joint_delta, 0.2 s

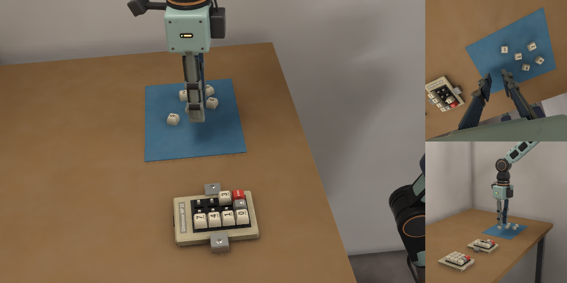R joints 16 49 22 87 -21 48 22, 590 -10 71, 0 1 -100, -15 -99 -1, 27. Torso joints 425. Base. Camera 592 695 590, -3 -76 -65, -100 7 -4

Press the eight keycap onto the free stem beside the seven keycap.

R538525487471505501467500 B500500500
